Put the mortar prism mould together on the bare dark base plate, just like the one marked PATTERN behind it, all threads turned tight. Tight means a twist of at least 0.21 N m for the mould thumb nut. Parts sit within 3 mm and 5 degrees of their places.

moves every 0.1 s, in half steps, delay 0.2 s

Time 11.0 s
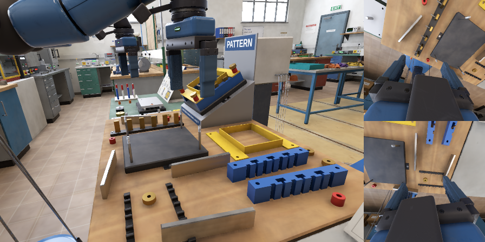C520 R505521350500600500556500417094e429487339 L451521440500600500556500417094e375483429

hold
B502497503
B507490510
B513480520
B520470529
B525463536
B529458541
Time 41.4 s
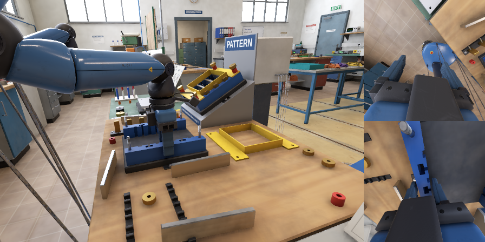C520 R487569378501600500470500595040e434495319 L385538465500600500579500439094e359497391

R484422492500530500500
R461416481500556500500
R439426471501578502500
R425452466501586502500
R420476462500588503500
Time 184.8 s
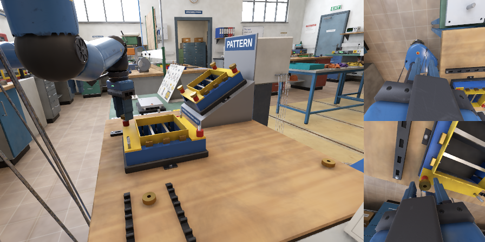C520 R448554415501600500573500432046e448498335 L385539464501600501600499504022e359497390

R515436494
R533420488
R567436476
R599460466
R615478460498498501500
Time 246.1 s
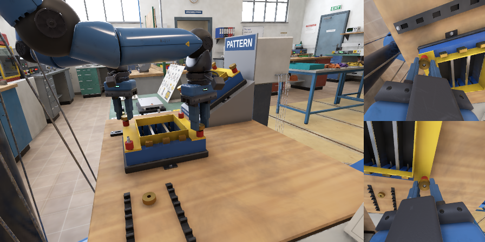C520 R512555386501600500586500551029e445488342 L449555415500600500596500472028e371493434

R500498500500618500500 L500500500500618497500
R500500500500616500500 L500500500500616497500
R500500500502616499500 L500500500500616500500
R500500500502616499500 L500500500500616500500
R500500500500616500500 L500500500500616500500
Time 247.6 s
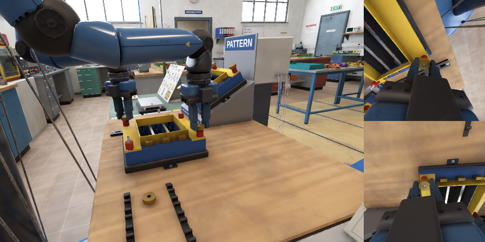C520 R512555386500600500405500469028e446488342 L449555415500600500412500548028e371493434

R500500500502616499500 L500500500499618498500
R502500499500608500500 L500500500499608498500
R500500500500566500500 L500500500499566498500
R500498500500524500500
hold
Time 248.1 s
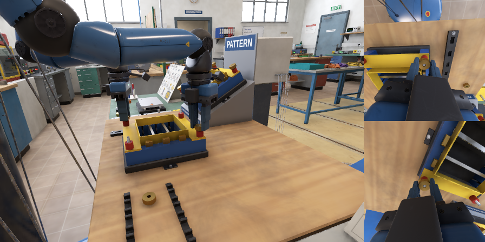C520 R512555386500600500426500567028e445488342 L449555415500600500498500600028e371493434

L500500500500500500500
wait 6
R502498499500498500510 L500500500500498500510
R502498499500488500509 L500500500500488500509
R502498499500450500500 L500500500500452500500
R502498499499412498500 L500500500500412500500
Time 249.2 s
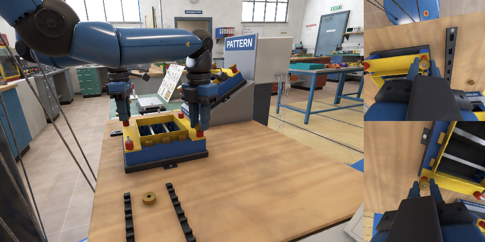C520 R512555386500600500428500570028e445488342 L449555415500600500501500600028e371493434

R499500498499396498500 L500500500500396500500
R497500500498394501500 L500498500500394500500
R498498501498394501500 L498498501500392500500
R500498500500392500500 L498500501498392501500
R499500498500392500500 L500500500498392501500
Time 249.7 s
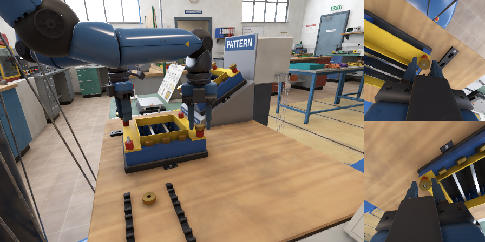C520 R512555385501600500400501500037e445488342 L449555415500600500431500573037e371493434

R500500500500394500500 L500500497500392500500
R500500500498394501500 L499500498500392500500
R500500500498392501500 L500500500498394501500
R500500500500392500500 L500498500498394501500
R500500500500394500500 L500498500501392502500
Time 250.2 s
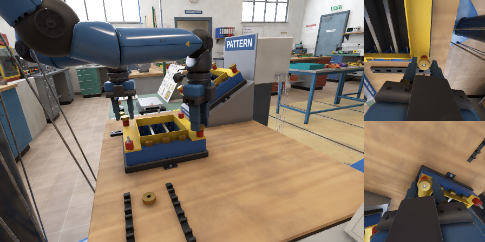C520 R512555385501600500448500414037e445488342 L448555415501600500403500477037e370493434

R500500500500394500500 L500500500501392502500
R500498500500392500500 L500500500500392500500
R500500500499392498500 L500500500498392501500
R499500498499394498500 L500500500498394501500
R498500501498394501500 L500500500500392500500
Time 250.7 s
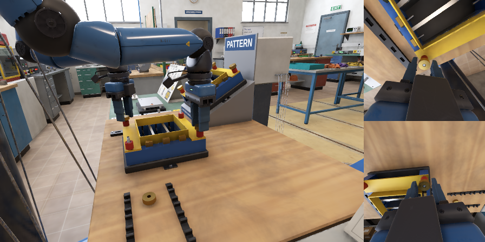C520 R512555386500600500548500412037e445488342 L449555415500600500470500405037e371493434

R500498500498392501500 L500498500500392500500
R500498500500392500500 L500498500500394500500
R499500498500394500500 L500500500500392500500
R500500500500394500500 L499500498498392501500
R500500500499392498500 L499500498498392501500
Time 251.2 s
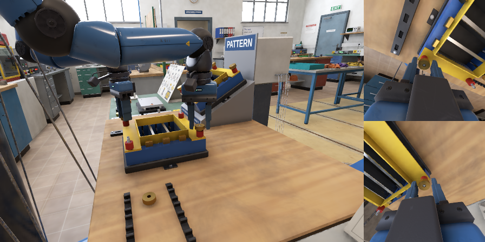C520 R512555386500600500600500496037e445488342 L449555415500600500566500425037e371493434

R500500500499392498500 L500500500500392500500
R500500500500400500500 L500500500500400500500
R500498500500440500500 L498498501500440500500
R500498500500480500500 L500498500500480500500
L500500500
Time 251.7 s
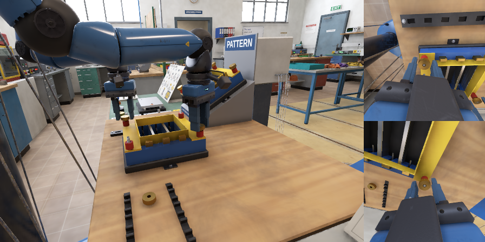C520 R512555386501600500557500582037e445488342 L449555415500600500598500517037e371493434

R500500500
hold
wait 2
R500502500
hold
hold
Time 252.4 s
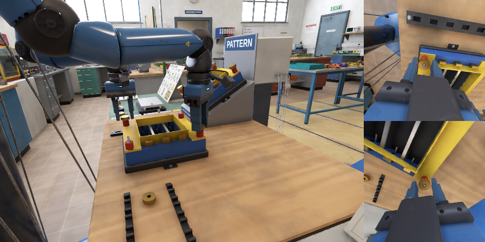C520 R512555386501600500549500587037e445488342 L449555415500600500597500526037e371493434

hold
R500498500500502500463 L500500500500502500463
R500498500500510500500 L500500500500510500500
R500500500500546500500 L500498500500546500500
R499500498500584500500 L500498500500586500500
R499500498500600500500 L500500500500602500500
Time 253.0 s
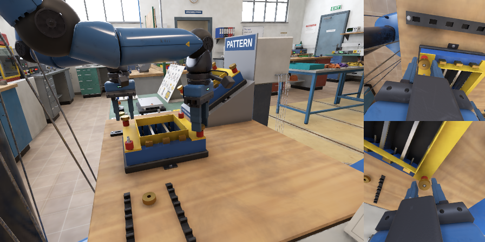C520 R512555386501600500552500585037e445488342 L449555415500600500597500523037e371493434

R498500501500604500500 L500500500502602499500
R500500500500604500500 L500500500500604497500
R500498500500604500500 L499500498500604500500
R500498500502604499500 L499500498500604500500
R501498502502604499500 L500500500500604500500
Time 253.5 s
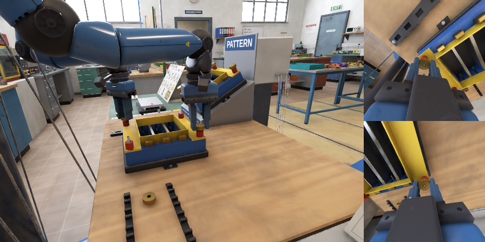C520 R512555385500600500598500520029e445488342 L449555415500600500583500444028e371493434

R501498502502602499500 L500500500500604500500
R501498502502602499500 L500500500500604500500
R503498500500604500500 L498500501500604500500
R503498500500604500500 L498500501500604500500
R503498500502604499500 L498500501502604499500
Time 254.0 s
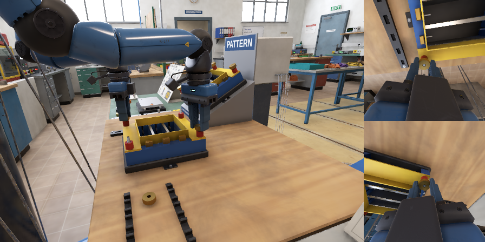C520 R512555386501600500563499423029e445488342 L449555415500600499488499401028e371493434

R503498500502604499500 L498500501502604499500
R502498499502604499500 L498500501502604499500
R503498498502604499500 L498500501502606499500
R500500500500496500500 L500500500500496500500
hold
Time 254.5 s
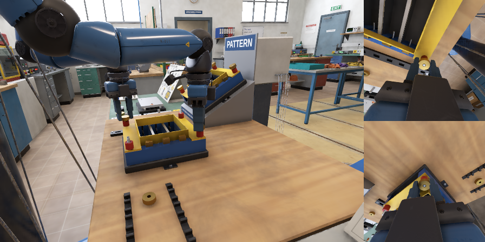C520 R512555386500600500470500405029e445488342 L449555415500600499410500457028e371493434

hold
hold
hold
L500500500500544500500
L500500500500590500500
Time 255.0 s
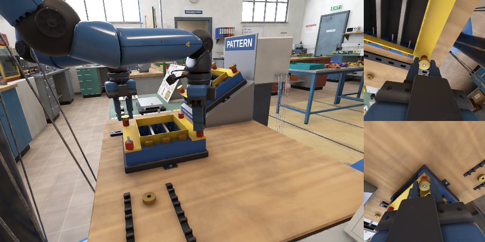C520 R512555386500600500471500404028e446488342 L449555415500600499411500455028e371493434

L500500500499606498500
L500500500499602498500
L500500500502578499500
R500500500 L500500500500480500500
hold
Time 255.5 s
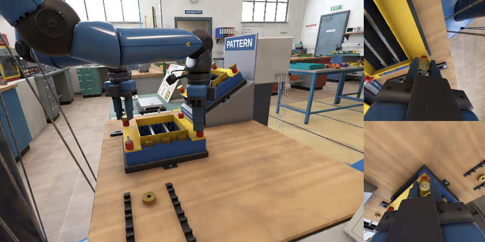C520 R512555386500600500471500404028e446488342 L449555415500600499405500532030e371493434

hold
hold
hold
R500500500500546500500 L500498500500544500500
R500500500500592500500 L500498500500590500500
R500500500500608500500 L500500500499608498500
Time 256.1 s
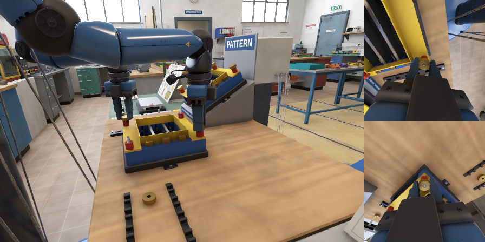C520 R512555386500600500467500406029e446488342 L449555415500600499402500521029e371493434

R500500500500610500500 L500500500499610498500
R500500500500610500500 L500500500500610497500
R500498500499602498500 L500500500500602497500
R500498500498562501500 L499500498499562498500
R500498500500522500500
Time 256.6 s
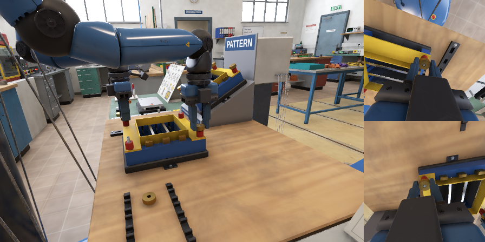C520 R512555386500600500402500478029e445488342 L449555415499600500466500594029e371493434

hold
hold
R500498500500502500511 L500500500500500500517
R500498500500500500500 L500498500500498500500
hold
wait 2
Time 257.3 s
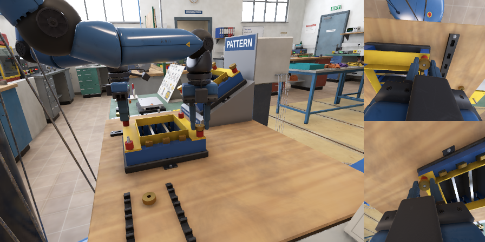C520 R512555386500600500400500495029e446488343 L449555415499600499482500598029e371493434

R500496500 L500496500
R499484498 L499484498
R498468497500498500500 L498470501500494500500
R488456484500486500500 L502462513500468500500
R476446468500470500500 L505460524500438500500
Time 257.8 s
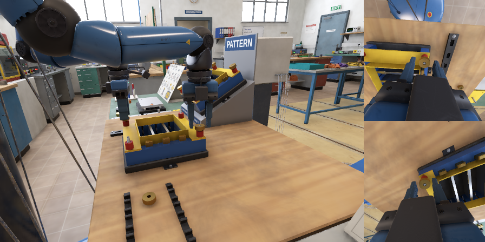C520 R512553386500600500400500495040e446488342 L449553415500600499481501598046e371493434

R459460441500446500500 L508468531500414500500
R443482420500424500500 L511480534501402502500
R439496411498410501500 L512488536501398502500
R440500412498404501500 L509492536501396502500
R441506417498402501500 L511496534500396500500
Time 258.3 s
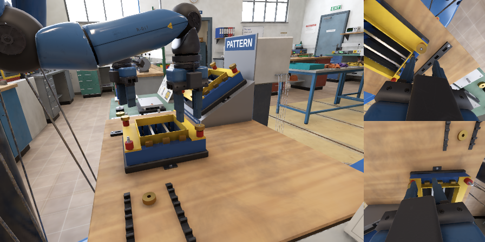C520 R502543371501600500414501449040e435494333 L451544423500600499421500561046e371493430

R443512420498402501500 L511498534500396500500
R446524423498402501500 L509498533501396502500
R449536424498402501500 L509498533501396502500
R453556430498406501500 L509500533501396502500
R460574442499414498500 L511500534501396502500
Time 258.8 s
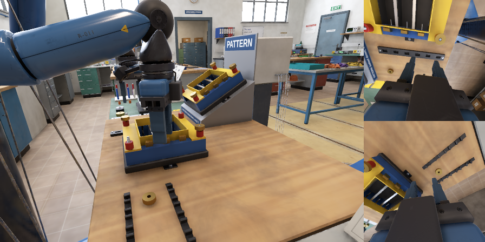C520 R487547348500600500490500400040e415498321 L453544432500600499406500466046e374494424

R473580463499430498500 L513500538501396502500
R486574481497448500500 L515500541500398500500
R494554492498470501500 L522500551500404500500
R499534498500488500500 L529500563500416500500
R500516500 L545500584500450500500
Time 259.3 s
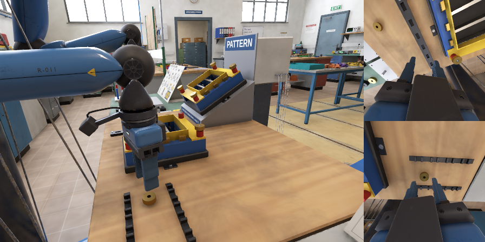C520 R479566337500600500554500416040e403498317 L457544443501600499478499403046e380495421

R500504500 L558502599
L566504603
L571514599
L564542587503502500500
L552572571
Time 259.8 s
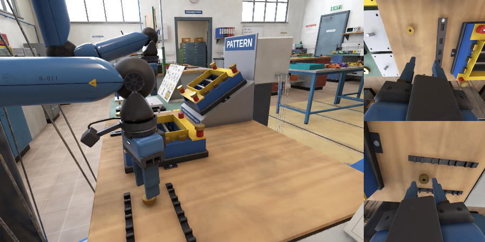C520 R480569337501600500556500417040e403498318 L471545468501600498509498400046e400498427

L535590544
L518592521
L508572507
L502546499
L500522497
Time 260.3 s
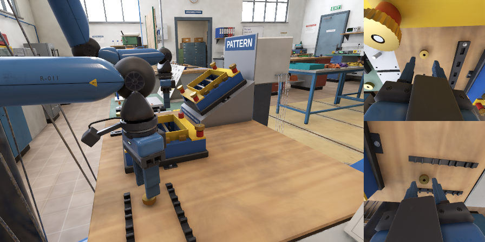C520 R480569337501600500556500417040e403498318 L481566483500600499509499400046e416496437

hold
hold
R500508500500500500506 L502514499
R501516502 L503528500
R501524502 L503532500
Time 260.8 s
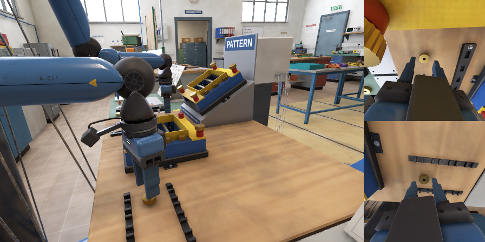C520 R480570337501600500556500417040e403498317 L481570482500600500508500400046e416496438

R500528500 L502528499
R500524500 L499516498
R500516500
R500508500
hold
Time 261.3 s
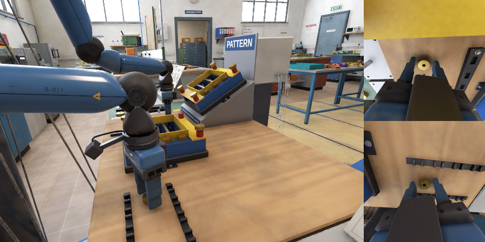C520 R480576337500600500556500417046e404498318 L482577482500600499508499400046e418495439

L500500500
hold
R500498500500500500460 L500500500500500500460
R500498500500500500460 L500498500500500500460
R500500500500500500460 L500498500500500500460
hold
R500500500500500500460 L500500500
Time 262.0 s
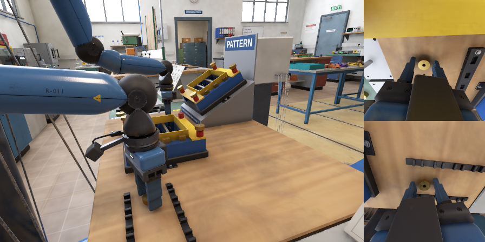C520 R480577337501600500556500417046e404498318 L482577482500600500508499400046e418496439

R500500500500500500470 L500500500500500500468
R500498500 L500498500
R500490500 L500490500
R500478500500496500500 L500476497500498500500
R498462501500484500500 L503458490500484500500
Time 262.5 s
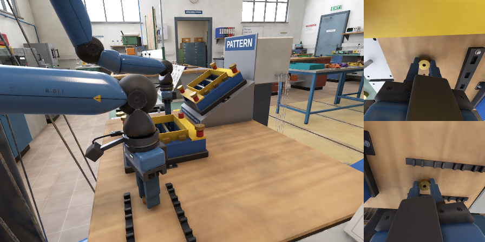C520 R480577337501600500556500417029e405498318 L482577482500600500508499400029e418496439

R496450505500468500500 L505446479500464500500
R493446510498440501500 L509444461500436500500
R490448517498414501500 L516448444500412500500
R487454522500406500500 L518460440498402501500
R487462527501406502500 L519468441497400500500
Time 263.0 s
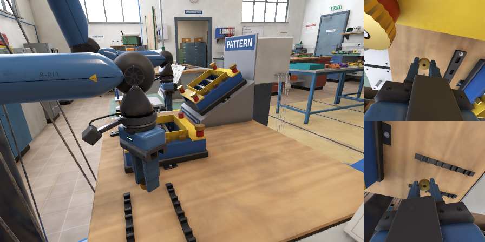C520 R479566338501600500576499435029e402498317 L483565478501600500536500407029e415496436

R487470529500404503500 L517474443497400500500
R485474531500404500500 L517478445498400501500
R484478532500406500500 L517480445498400501500
R483482530500406500500 L517482445499400498500
R484484532500404500500 L517482443499400498500
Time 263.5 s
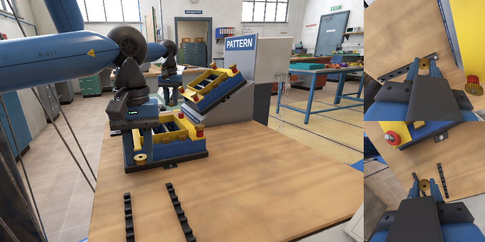C520 R475556346500600500598500521029e401497316 L488556461500600500597500475029e414497432

R482486533501404502500 L516480441500400500500
R482486536501406502500 L518480440498398501500
R481488539500406500500 L520480436497398500500
R480488540500404500500 L520482433499408498500
R478486544501402502500 L519486434500424500500
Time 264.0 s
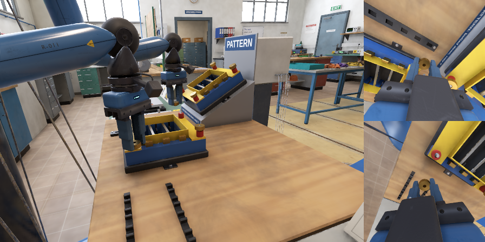C520 R470552355500600500542500591029e402497314 L493551445500600500575500566029e415497430

R476488545501408502500 L516494448498446501500
R478490544500422500500 L509506471497470500500
R482498536500446500500 L503510488499488498500
R489508523501472502500 L499506496
R494510509501490502500
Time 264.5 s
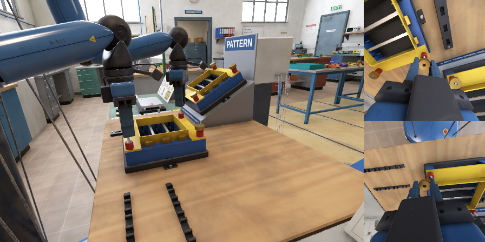C520 R464549367501600499458501591029e405498314 L498549431500600500523500597029e418496428

R497504502
hold
hold
R500500500
R500502500 L500502503501500502500
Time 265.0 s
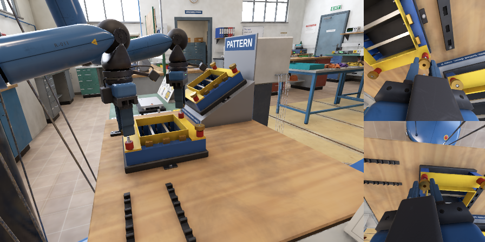C520 R462550370500600500446500584029e405498314 L498550430501600500522500598029e418496427

R501504502 L499506506
R501506502 L501506504
R500506500 L500506503
R500508500 L500508500
R499508498 L499508498
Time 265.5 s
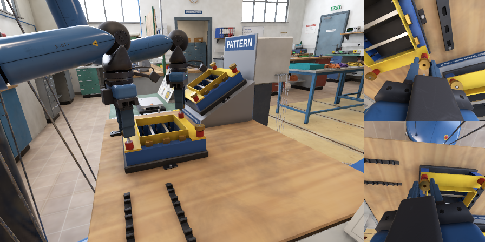C520 R463551370500600500446500584029e406498314 L498551431500600500522500598029e418496427

R500508500 L499508498
R500508500 L500508500
R500506500 L500508500
R500506500 L500506500
hold
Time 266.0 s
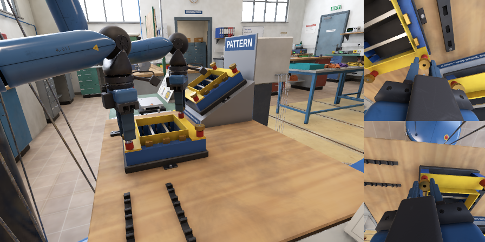C520 R463553370500600500446500584029e405498314 L498554431500600500522500598029e418496427

R500504500
hold
hold
R500504500500546500500 L500506500500546500500
R500504500500592500500 L500506500500592500500
R500504500500608500500 L500506500498606501500
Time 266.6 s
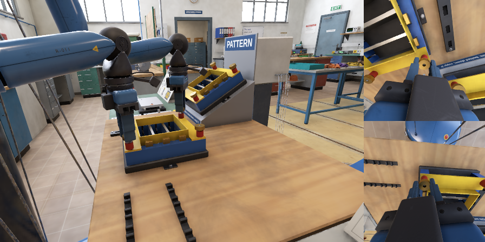C520 R463554370500600500446500584029e405498314 L498554431500600500522500598029e418496427

R500504500500610500500 L500504500498608501500
R499504498500610500500 L500504500500610500500
R499504498500610500500 L500504500500610500500
R499504498500610500500 L500504500500610500500
R499504498500610500500 L500504500500608500500
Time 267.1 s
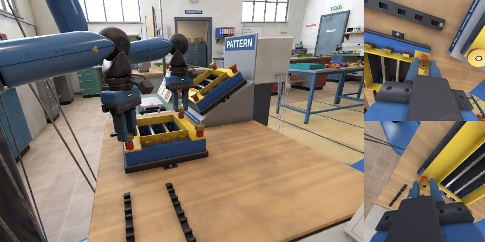C520 R463554370500600500549500587029e405498314 L498554431500600500596500528029e418496428

R499504498500610500500 L500504500500608500500
R499504498500610500500 L500504500500610500500
R499504498500610500500 L500504500500610500500
R499504498500610500500 L498504501500608500500
R499502498500610500500 L498504501500608500500
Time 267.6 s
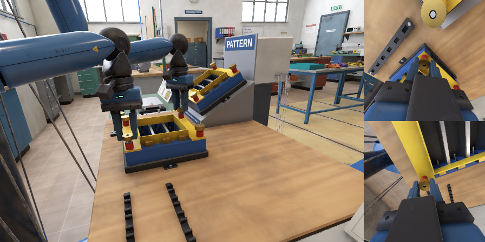C520 R463554370501600500600499501029e405498314 L498554431500600500573500431029e418496428

R499502498500610500500 L498504501500610500500
R499502498500610500500 L498504501500610500500
R499502498501608502500 L498504501500608500500
R499502498501608502500 L498504501500608500500
R499502498500610500500 L498504501500610500500
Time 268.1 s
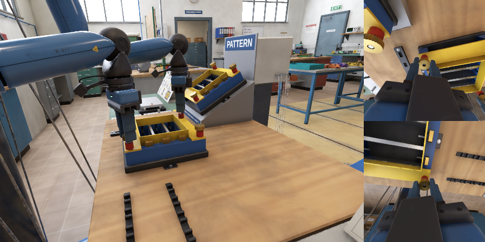C520 R463554370501600500551500414029e405498314 L498554431500600500478500402029e418496428

R499502498500610500500 L498504501500610500500
R499502498500608500500 L498504501500608500500
R499502498500608500500 L498504501500608500500
R499502498500608500500 L498504501500608500500
R499502498500608500500 L498504501500610500500
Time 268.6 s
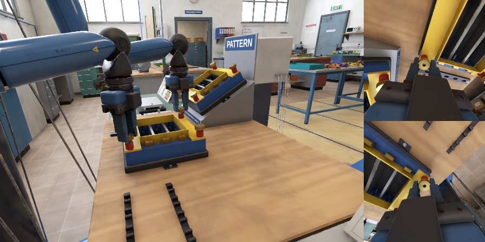C520 R463554370500600500451500413029e405498314 L498554431500600500405500469029e418496428

R499502498500608500500 L498504501500610500500
R499502498500610500500 L498504501500608500500
R500502500500610500500 L498504501500608500500
R500502500500608500500 L498502501500610500500
R500502500500600500500 L500502500500602500500
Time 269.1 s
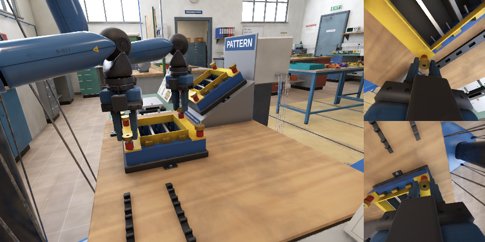C520 R463554370500600500400500499029e406498314 L498554431500600500425500566029e418496428

R500502500500562500500 L500502500500562500500
R500502500500522500500 L500502500500522500500
hold
hold
R500500500500500500500
